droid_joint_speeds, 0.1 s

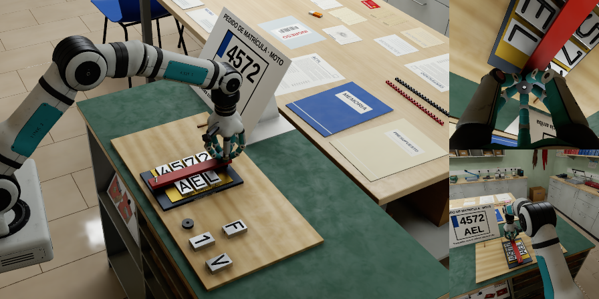R joints -10 39 78 0 63 -65, 682 109 919, 0 -1 -100, 26 97 0, 26, tips 0 -20 146, 19 -7 146, 12 17 146, -12 17 146, -19 -6 145. Torso joints 606. Base. Camera 199 -1145 1990, 28 73 -62, 94 -35 1

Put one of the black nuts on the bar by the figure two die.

[0.00, 0.01, -0.01, -0.03, 0.02, 1.98, 0.93, 0.000, 0.000, 0.000, 0.000, 0.000, 0.000, 0.000, 0.000, 0.000, 0.000, 0.000, 0.000, 0.000, 0.000, 0.000, 0.000, 0.000, 0.000, 0.00]
